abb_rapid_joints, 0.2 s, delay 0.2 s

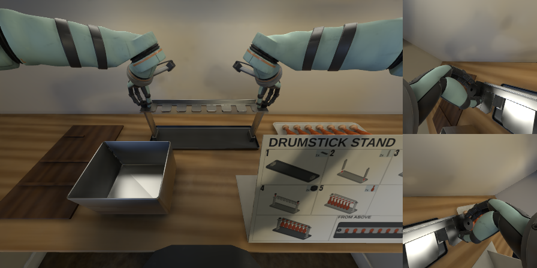R joints 122 57 -103 95 -134 115 -101, 563 -222 1069, 0 -1 -100, 51 -86 1, 30, tips 11 18 104, 21 61 106, 5 60 105. L joints 125 54 -107 93 -128 111 -99, 565 203 1070, 0 -1 -100, -52 -86 1, 30, tips 14 -18 104, 21 -60 105, 5 -61 105. Torso joints 220. Base. Head 0 38. Camera 160 0 1343, 68 0 -73, 0 -100 0
T_ROB_R: MoveAbsJ [122.4,57.2,-103.4,94.8,-133.5,114.5,-101.1], vmax, fine, tool0;
T_ROB_R: g_MoveTo 30.4;
T_ROB_R: Set_thumb [11.5,17.6,104.3];
T_ROB_R: Set_index [20.7,61.2,105.6];
T_ROB_R: Set_middle [5.4,60.1,105.0];
T_ROB_L: MoveAbsJ [125.1,54.1,-106.5,93.2,-128.5,111.0,-98.8], vmax, fine, tool0;
T_ROB_L: g_MoveTo 29.8;
T_ROB_L: Set_thumb [13.6,-18.0,104.3];
T_ROB_L: Set_index [20.6,-59.9,105.4];
T_ROB_L: Set_middle [5.0,-60.9,105.3];
Set_torso [220.4];
Set_base [0.0,0.0,0.0];
Set_head [-0.1,38.0];

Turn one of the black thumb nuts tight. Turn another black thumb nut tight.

T_ROB_R: MoveAbsJ [116.7,71.7,-95.9,106.9,-129.2,85.6,-124.2], vmax, fine, tool0;
T_ROB_R: g_MoveTo 30.1;
T_ROB_R: Set_thumb [12.7,19.0,104.3];
T_ROB_R: Set_index [20.1,59.6,105.2];
T_ROB_R: Set_middle [5.4,59.6,105.0];
T_ROB_L: MoveAbsJ [125.4,39.9,-114.7,68.6,-121.4,134.5,-87.6], vmax, fine, tool0;
T_ROB_L: g_MoveTo 30.0;
T_ROB_L: Set_thumb [12.6,-19.3,104.3];
T_ROB_L: Set_index [20.1,-60.0,105.4];
T_ROB_L: Set_middle [5.0,-59.7,105.3];
Set_base [0.0,-0.1,0.0];
